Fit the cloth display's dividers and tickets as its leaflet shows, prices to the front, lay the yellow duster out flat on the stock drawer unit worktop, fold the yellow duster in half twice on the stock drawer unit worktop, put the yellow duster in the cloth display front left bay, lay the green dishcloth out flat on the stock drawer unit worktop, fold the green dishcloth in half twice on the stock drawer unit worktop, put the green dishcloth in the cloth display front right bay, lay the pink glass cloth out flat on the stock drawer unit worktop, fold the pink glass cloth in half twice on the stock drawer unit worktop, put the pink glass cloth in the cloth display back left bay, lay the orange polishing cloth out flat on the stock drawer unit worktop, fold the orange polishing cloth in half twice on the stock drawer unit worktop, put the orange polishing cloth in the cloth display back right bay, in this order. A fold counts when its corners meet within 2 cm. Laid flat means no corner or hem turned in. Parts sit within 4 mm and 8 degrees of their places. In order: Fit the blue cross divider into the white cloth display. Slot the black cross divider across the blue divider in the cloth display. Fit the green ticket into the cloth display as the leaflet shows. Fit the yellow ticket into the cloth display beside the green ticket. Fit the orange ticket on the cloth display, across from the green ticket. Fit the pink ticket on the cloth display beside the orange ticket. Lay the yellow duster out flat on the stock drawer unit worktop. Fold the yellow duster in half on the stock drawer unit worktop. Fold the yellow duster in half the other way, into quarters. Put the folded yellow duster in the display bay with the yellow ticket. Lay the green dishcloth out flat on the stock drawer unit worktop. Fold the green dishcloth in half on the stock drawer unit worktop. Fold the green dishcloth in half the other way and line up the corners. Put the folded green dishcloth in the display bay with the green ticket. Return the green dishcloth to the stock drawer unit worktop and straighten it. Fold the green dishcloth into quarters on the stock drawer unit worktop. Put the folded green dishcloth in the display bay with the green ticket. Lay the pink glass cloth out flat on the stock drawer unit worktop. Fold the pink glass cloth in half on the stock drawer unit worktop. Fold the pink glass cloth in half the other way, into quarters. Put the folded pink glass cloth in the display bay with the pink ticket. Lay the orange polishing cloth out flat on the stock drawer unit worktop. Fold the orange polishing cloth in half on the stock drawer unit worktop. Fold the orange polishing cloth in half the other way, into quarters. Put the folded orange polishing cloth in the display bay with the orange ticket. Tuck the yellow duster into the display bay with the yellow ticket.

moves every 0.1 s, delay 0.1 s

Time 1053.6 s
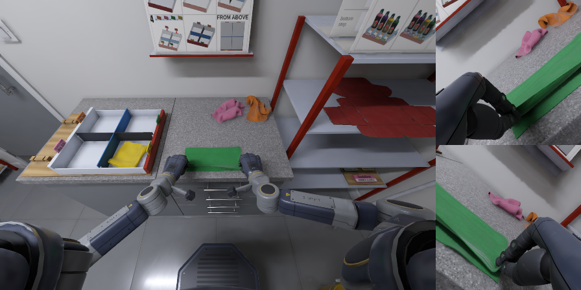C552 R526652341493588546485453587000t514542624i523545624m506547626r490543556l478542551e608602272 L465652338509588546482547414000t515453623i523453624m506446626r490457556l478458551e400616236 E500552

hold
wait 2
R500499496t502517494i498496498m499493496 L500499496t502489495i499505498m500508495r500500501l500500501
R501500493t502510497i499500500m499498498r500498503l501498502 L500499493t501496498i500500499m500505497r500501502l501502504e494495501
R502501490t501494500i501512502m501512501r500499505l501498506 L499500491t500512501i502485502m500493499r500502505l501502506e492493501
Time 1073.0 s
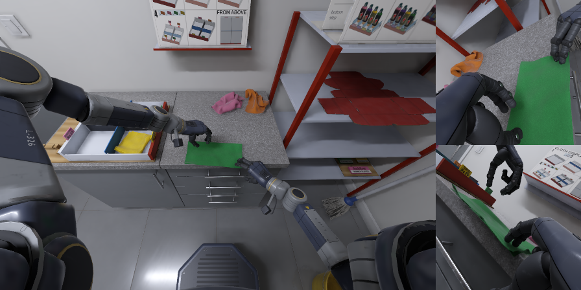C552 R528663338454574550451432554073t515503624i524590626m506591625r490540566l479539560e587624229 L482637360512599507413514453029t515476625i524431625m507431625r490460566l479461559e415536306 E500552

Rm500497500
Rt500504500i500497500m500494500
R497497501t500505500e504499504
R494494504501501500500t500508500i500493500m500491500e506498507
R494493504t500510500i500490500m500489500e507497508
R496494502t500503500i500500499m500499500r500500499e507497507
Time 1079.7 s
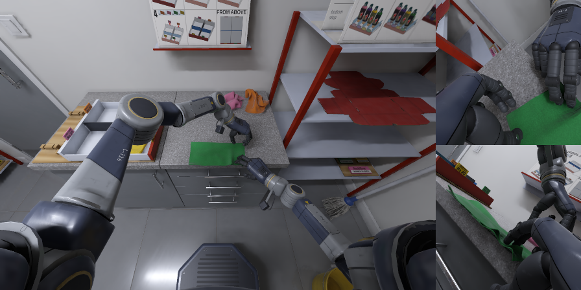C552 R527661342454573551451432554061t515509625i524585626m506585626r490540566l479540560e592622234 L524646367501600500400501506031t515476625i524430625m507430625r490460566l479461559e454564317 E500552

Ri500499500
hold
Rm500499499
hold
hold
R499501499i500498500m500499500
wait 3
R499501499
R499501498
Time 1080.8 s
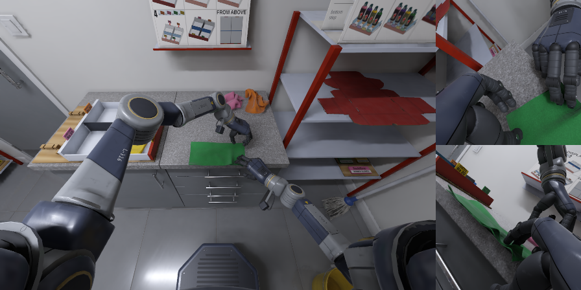C552 R527662342454573551451432554061t515509625i524585625m507585625r490540566l479540560e592623234 L524646368501600500400501506031t515476625i524430625m507430625r490460566l479461559e454565317 E500552

R499501496m500498501
R499501495
R499501494i500497499
R500501495
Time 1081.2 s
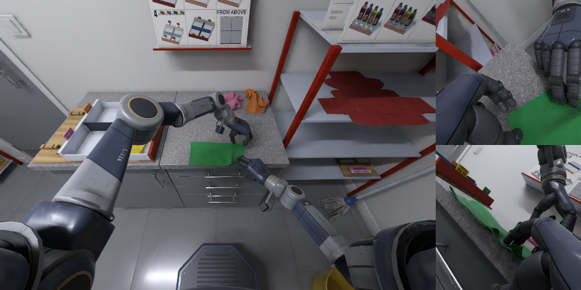C552 R527662341454573551451431554061t515509625i524585625m506586626r490540566l479540560e592622233 L524646368501600500400501506031t515476625i524430625m507430625r490460566l479461559e454565317 E500552

hold
Ri500499500m499496499
hold
Ri500500501
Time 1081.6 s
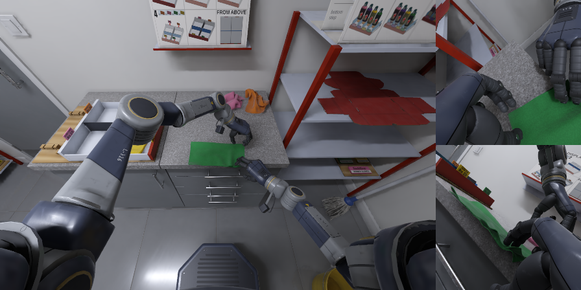C552 R527662340454573551451431554060t515509625i524583625m506585625r490540566l479540560e592622233 L525646368501600500400501506031t515476625i524430625m507430625r490460566l479461559e454565317 E500552

hold
Rt500501500i500497501m500496500
R499499500t500504500i500496500m501494500
R498497500499499499500t500506500i500495500m501493500
R498496500i500495500m500495500
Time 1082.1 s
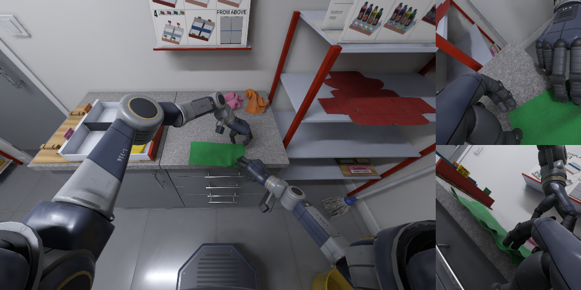C552 R527661340454573550450432554054t515512625i524580625m506582625r490540566l479540560e593622234 L525646368501600500400501506031t515476625i524430625m507430625r490460566l479461559e454565317 E500552

R497496500t500505500i500494500m500494500
R497496501t500510500i500495500m500489500
R496495500t500511500i500493500m500494500
R496495500t500511500i500489500m500488500
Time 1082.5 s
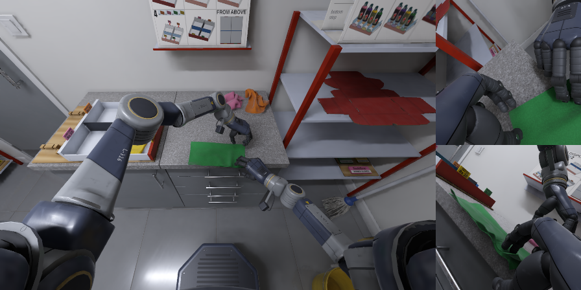C552 R526659341454574550450432554036t515522625i524573626m506573626r490540566l479540560e595621235 L524646367501600500400501506031t515476625i524430625m507430625r490460566l479461559e454564317 E500552

R496496500t500505500i500493500m500493500
R497495500t500504500i500494500m500489500
R497496500t500504500i500494500m500494500
R497496500t500505500i500494500m500494500
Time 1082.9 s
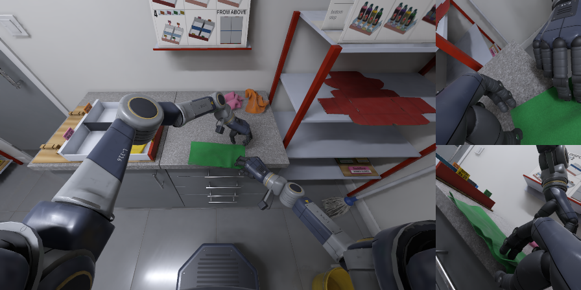C552 R524658341454574550450432554020t515529625i524564626m506563626r490540566l479540560e596620236 L524646368501600500400501506031t515476625i524430625m507430625r490460566l479461559e454564317 E500552

R497497501t500505499i500493499m500493499
Rt500505499
R499499499t500505500i500497500
Ri500497500m500496499
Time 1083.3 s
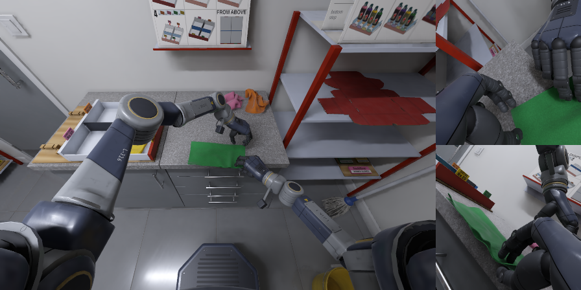C552 R524657342454574550450432554009t515534624i524557625m506559626r490540566l479540560e596620237 L524646367501600500400501506031t515476625i524430625m507430625r490460566l479461559e454564317 E500552

R499499499t500504500i500496500m500494499
Rt500505500i500494500
Rt500506500m500494500
Rt500507499i499493499m500498499
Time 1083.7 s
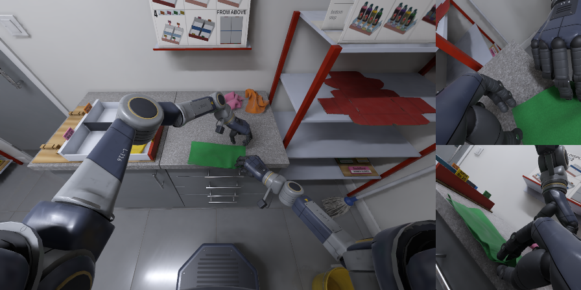C552 R524657342454574550450432554005t515536625i525555626m507556626r490540566l479540560e596620237 L524646368501600500400501506031t515476625i524430625m507430625r490460566l479461559e454564317 E500552

Rt500509499i499492498
Rt500511497i498494498m499494497
Rt501518494i497492497m499489496r500500497l500500498
Rt502525489i496488495m498485493
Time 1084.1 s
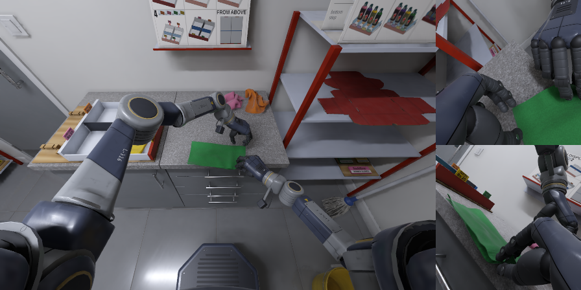C552 R524656342454573550450432554001t515539626i525552626m507557626r490540566l479540559e596620237 L525646368501600500400501506031t515476625i524430625m507430625r490460566l479461559e454565317 E500552

Rt503525489r500500497l500500497
R500501500i496488495r500500497
Rr500500497l501500498
Rr500500497l501501498
Rr500500497l500501498
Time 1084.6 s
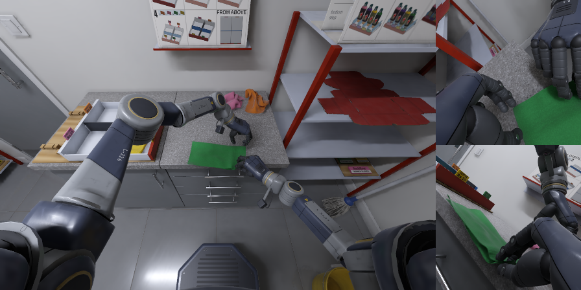C552 R524656342454573550450432554000t515538625i525552626m505555626r490540560l479540555e596620237 L525646368501600500400501506031t515476625i524430625m507430625r490460566l479461559e454565317 E500552

Rl500500498
Rr500501497l500500498 L501500498
Rl500501498 L502502496
Rl500501498 L504503495500501500500
Rr499501499 L506504494
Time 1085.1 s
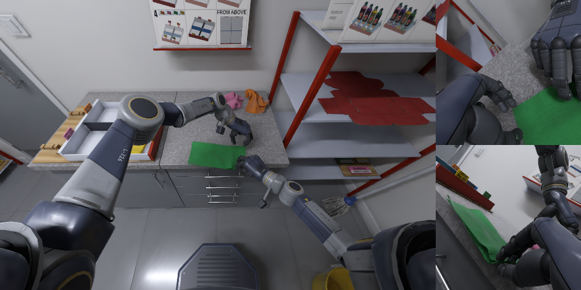C552 R524656342454573550450432554000t515538625i525552626m505555626r490541557l479541552e596620237 L525646367501600500400501506031t515476625i524430625m507430625r490460566l479461559e455565317 E500552

Rl500501499 L507505493500501500500
Rr500501499 L507505493
Rr500502499 L506506493500501500500
L505507494
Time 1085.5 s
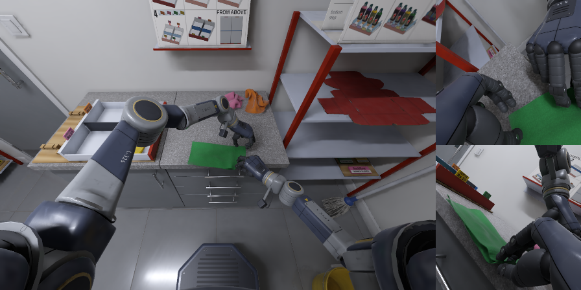C552 R524656342454573550450432554000t515538625i525552626m505555626r490542556l478542551e596620237 L529649364500600500400500508031t515476625i524430625m507430625r490460566l479461559e457567317 E500552

L503508496
L502509497
L500508498
L500506499
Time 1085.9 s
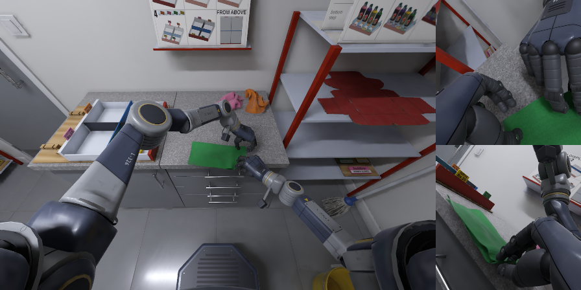C552 R524656342454573550450432554000t515538625i525552626m505555626r490543556l478542551e596620237 L530653363500600500400500508031t515476625i524430625m507430625r490460566l479461559e459569316 E500552

hold
L499501499
hold
hold
hold
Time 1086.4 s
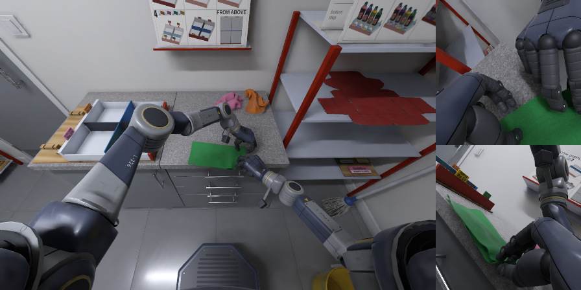C552 R524656342454573550450432554000t515538625i525552626m505555626r490543556l478542551e596620237 L530654363500600500400500508031t515476625i524430625m507430625r490460566l479461559e459570316 E500552

L499500499
L500501498
L500502498
L499503499t500497500i500502500m500501500
Lt501495500
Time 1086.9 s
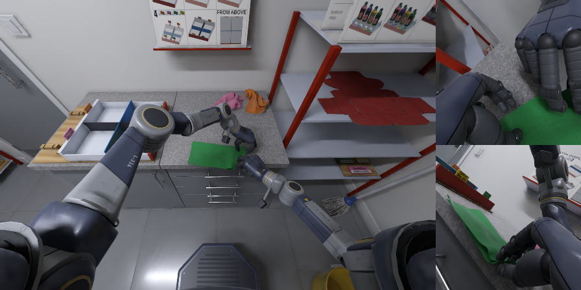C552 R524656342454573550450432554000t515538625i525552626m505555626r490543556l478542551e596620237 L530655363500600500400500508032t515477625i524430625m507430625r490460566l479461559e460571316 E500552

Lt500498500i500501500
Lt501495499i500502500m500502500
Lt500499500i500501500m500501500
Lt500498500i500502500m500502500
Lt501493499i500503499m500503499r500500499
L499502498t500499500i500501500m500501500r500499500
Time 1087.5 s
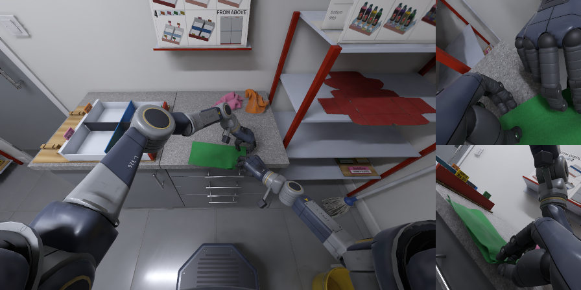C552 R524656342454573550450432554000t515538625i525552626m505555626r490543556l478542551e596620237 L530655364500600500400500508026t515474624i524433625m507432625r490460566l479461559e460571316 E500552

Lt501497500i500502500m500501500
Lt501491498i499505499m500504499r500500499l500499498
Lt502483495i499509497m499508497r500500497l501500497
Lt502482494i499509497m499509497l501499497
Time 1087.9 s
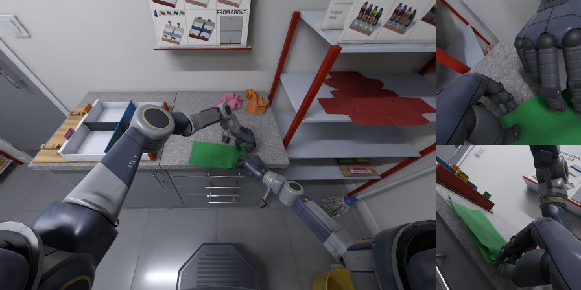C552 R524656342454573550450432554000t515538625i525552626m505555626r490543556l478542551e596620237 L530655363500600500400500508016t515467623i523437625m506436624r490460565l478461558e460571316 E500552

Lt501488496i499506498r500500497l501499497
L499501500t500496499i499504500m500503500r500500497
Lt500499500i500502500m500501500l500500498
L499502499t500501501i500502500m500500501r500500497l500500498
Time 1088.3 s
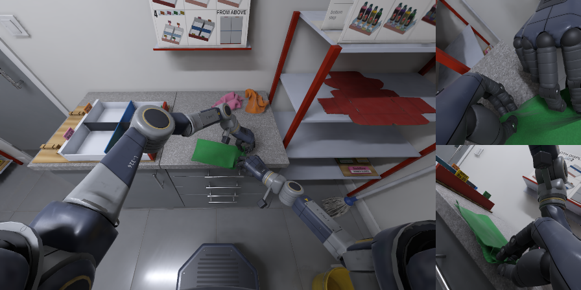C552 R524656342454573550450432554000t515538625i525552626m505555626r490543556l478542551e596620237 L530655363501600500400501508002t516458621i523441624m506441623r490460561l479460555e460571316 E500552

Lt499502501l500500498
Lt500495499i500504499m500503499r500499498l500499498
Lt501490497i499507499m500506498r500499498
Lt501489496i499507498l500499499
Li499507498m500506498r499499498l500499499
Lt501488496i499508498
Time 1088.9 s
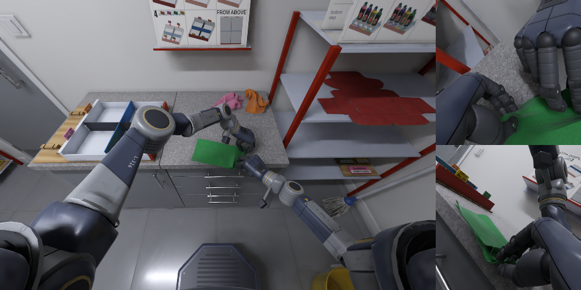C552 R524656342454573550450432554000t515538625i525552626m505555626r490543556l478542551e596620237 L531655363501600500400501508001t516459622i523443624m506443624r490458556l478458551e460571316 E500552

Lr499499499
Lm500506498r500499499
Lt501487495i499509497
L498502499m499507497
Li498509497m499507497r500499500
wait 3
R501499500500499497500 L498500499500499500500
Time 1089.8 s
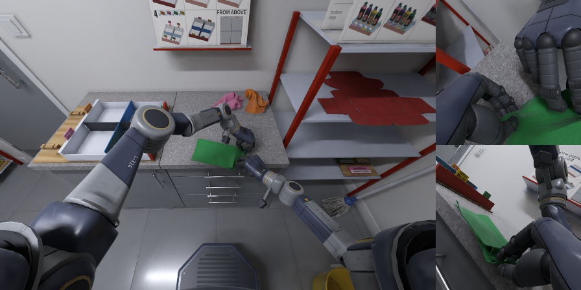C552 R524656342454573550450432554000t515538625i525552626m505555626r490543556l478542551e596620237 L531655363501600500400501508000t516459622i523443625m506444624r490457556l478458551e460571316 E500552

R502495500499498495500 L498498500500498500500
R503490501499497493500 L498495500500497500500t501486495
R504488501499495492500 L498492500500497499500
R505490503499494491500 L499493504501495498500i499509497
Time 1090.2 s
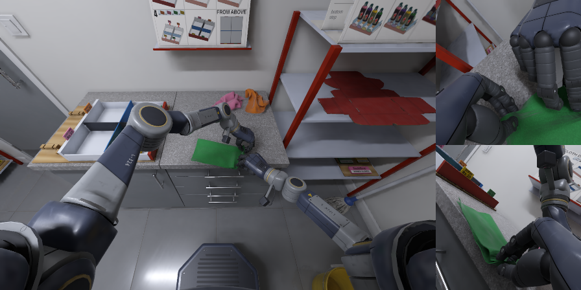C552 R525653342459579546441438552000t515538625i525552626m505555626r490543556l478542551e606612245 L530653363501600500400501505000t516458622i523443625m506444624r490457556l478458551e457569316 E500552

R506493506500494490500 L500495507501494498500m500507497
R506495508500494489500 L500497507500494498500
R506496509500494489500 L500498508500495498500i498510497
R506497509500493489500 L501498508500495499500t501486494i498510496
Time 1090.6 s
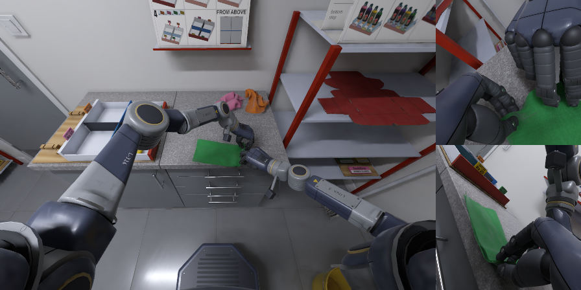C552 R529651346468585543427449546000t515538625i525552626m505555626r490543556l478542551e616597260 L530652367504600500400504496000t516459623i524443625m506444624r490457556l478458551e456569316 E500552

R507498508501493489500 L502498508500494499500t501485494
R509498507502494489500 L504499508500494499500
R510499507502494489500 L505500508501494500500
R510500508502493489500 L506501507501494500500
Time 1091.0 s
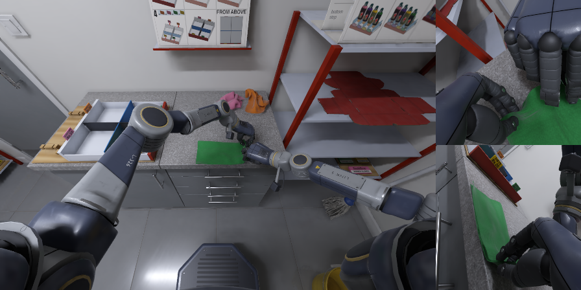C552 R533651349477588542417460538000t515538625i525552626m505555626r490543556l478542551e618587269 L532652371505600500401505488000t516459623i524444625m506444624r490457556l478458551e459570316 E500552

R509501508502493490500 L505500508500495500500
R507500506501495492500 L504500506500496500500
R505500504501497494500 L502500503501497500500
L501499500
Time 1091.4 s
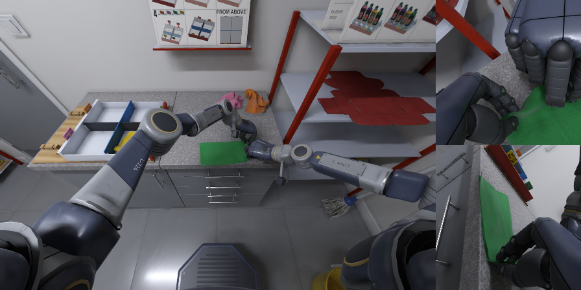C552 R537651353486590542409472530000t515538625i525552626m505555626r490543556l478542551e618577277 L535652374505600501402505481000t516459623i524444625m506444624r490457556l478458551e464573314 E500552

L499499499500499500500
hold
hold
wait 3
L498498497
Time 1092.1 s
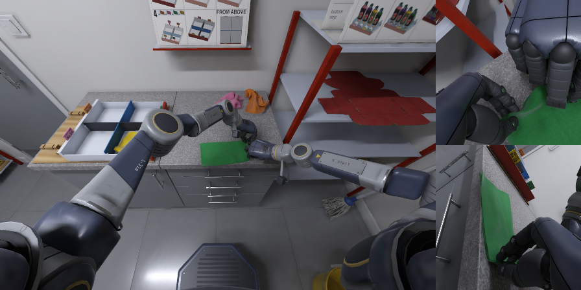C552 R537651353486590542409472529000t515538625i525552626m505555626r490543556l478542551e618577277 L535652375504600501402505480000t516459623i524444625m506444624r490457556l478458551e465573314 E500552

hold
hold
hold
hold
Re499495505
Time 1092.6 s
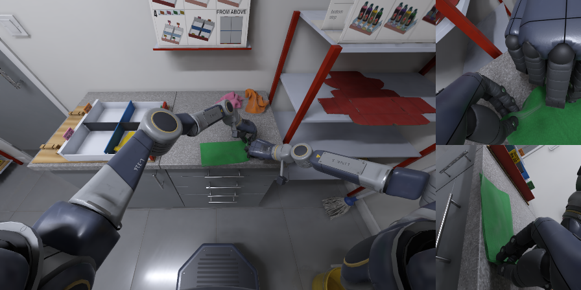C552 R537651353486590542409472529000t515538625i525552626m505555626r490543556l478542551e618577277 L535652374504600501402505480000t516459623i524444625m506444624r490457556l478458551e464572314 E500552

Re498490508
Re498489509
hold
Re497491508
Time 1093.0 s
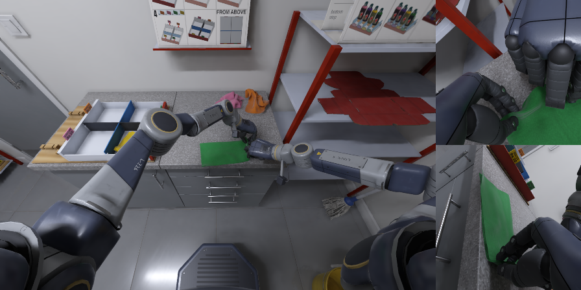C552 R537651353486590542409472529000t515538625i525552626m505555626r490543556l478542551e617573279 L535652374504600501402505480000t516459623i524444625m506444624r490457556l478458551e464572314 E500552

hold
Re497492507
hold
Re497491508
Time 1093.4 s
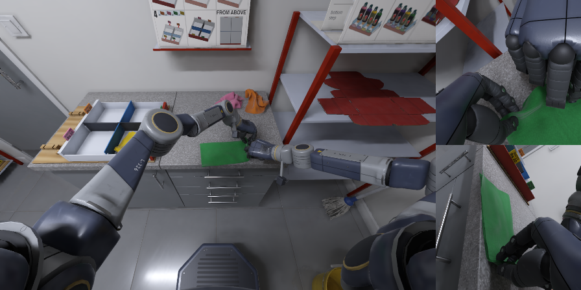C552 R537652353486590542409472529000t515538625i525552626m505555626r490543556l478542551e616570282 L535653374504600501402505480000t516459623i524444625m506444624r490457556l478458551e464573314 E500552

hold
Re496490508
hold
Re495490509
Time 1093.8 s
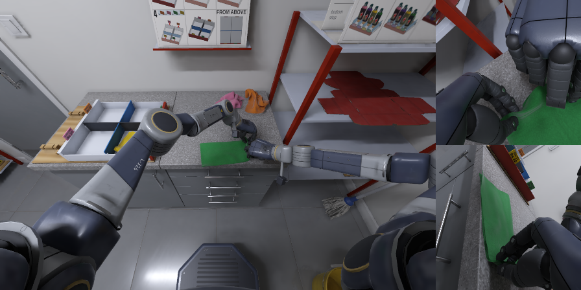C552 R537652353486590542409472529000t515538625i525552626m505555626r490543556l478542551e615567284 L535653374504600501402505480000t516459623i524444625m506444624r490457556l478458551e464573314 E500552

hold
Re494488510
Re492485513
Re491485513
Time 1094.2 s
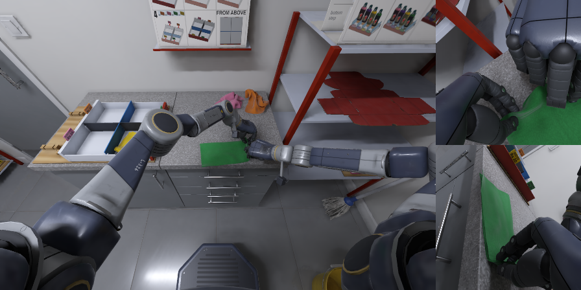C552 R537652353486590542409472529000t515538625i525552626m505555626r490543556l478542551e613561288 L535652374504600501402505480000t516459623i524444625m506444624r490457556l478458551e464572314 E500552

Re490485512
R498497499500500499500e490486512 L497496498
R494494498500499498500 L493494498500500499500
R490490497500499498500 L489489498
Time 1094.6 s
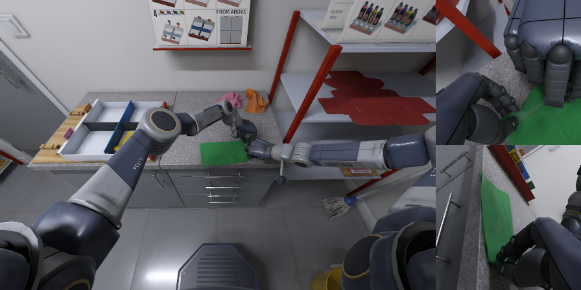C552 R537651353487590542408473529000t515538625i525552626m505555626r490543556l478542551e610557291 L534652374505600501402505480000t516459623i524444625m506444624r490457556l478458551e463572314 E500552

R487487497499499498500 L485486497500500499500
R486485497499499497500 L483483497500500498500
R485485497500499497500 L483483497
R484485497500498496500 L483484496501500498500
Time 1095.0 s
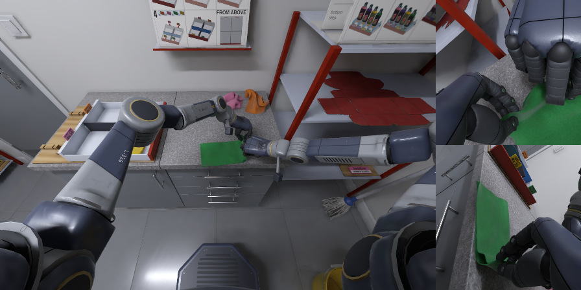C552 R531645352490590541407477527000t515538625i525552626m505555626r490543556l478542551e610554292 L527645374507600501402507480000t516458623i524444625m506444624r490457556l478458551e452564317 E500552

R483486497499498495500 L482486496501500498500
R480487497499498495500 L480487497500500497500
R479487497500497495500 L479487497500500497500
R479487496500497494500 L480488496500500497500
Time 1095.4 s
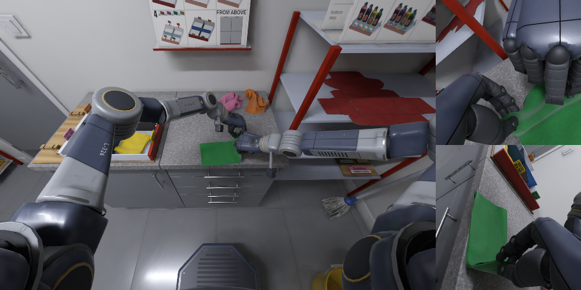C552 R523639351495591540404484524000t515538625i525552626m505554626r490543556l478542551e607551295 L519640373511599502403511480000t516458623i524444625m506444624r490457556l478458551e441559317 E500552

R480487496499498494500 L480488497501500497500
R479489496499497494500 L480490497501500497500
R478492496499497493500 L479494496500500497500
R478496496499497492500 L478497496500501496500
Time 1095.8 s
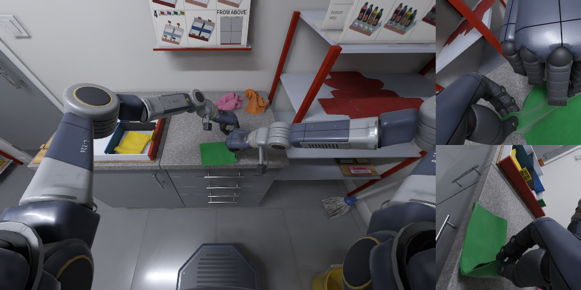C552 R515635350503592539402494520000t515538625i525552626m505554626r490543556l478542551e600547301 L511636372515599504403516480000t516458623i524444625m506444624r490457556l478458551e430557315 E500552

R478500497500496492500 L478500496500501496500
R477502496500496492500 L478503496501500496500
R477503495500496492500 L478504496501500496500
R478506496500496491500 L478505496501500496500
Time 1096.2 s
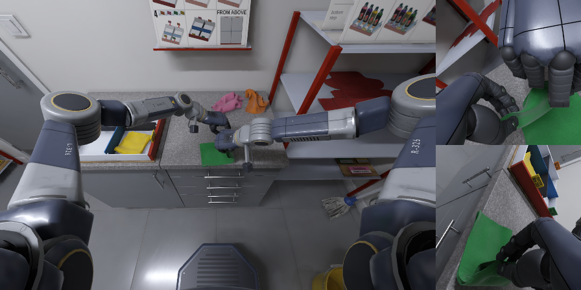C552 R507635349511592539401505515000t515538625i525552626m505554625r490543556l478542551e592546306 L503637370521598505404521481000t516458623i524443625m506444624r490457556l478458551e423560313 E500552

R480510497500496491500e472506515 L480509496500500495500
R482513497500495491500 L482512497500500495500
R482514497500495491500 L483513497501500496500
R484515497500496492500 L485513497501500496500
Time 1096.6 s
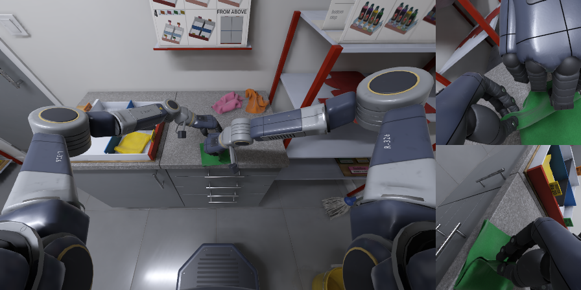C552 R498640348522589540402520507000t516538625i525552626m505554625r490543556l478542551e577548314 L494641369528596506406529481000t516458623i524443625m506444624r490457556l478458551e413568308 E500552

R487518496501496492500 L488515498501500496500
R491516497501497493500 L491515498501500497500
R494512498500498496500 L494512498500500498500
R497507498500499498500 L497507498500500499500
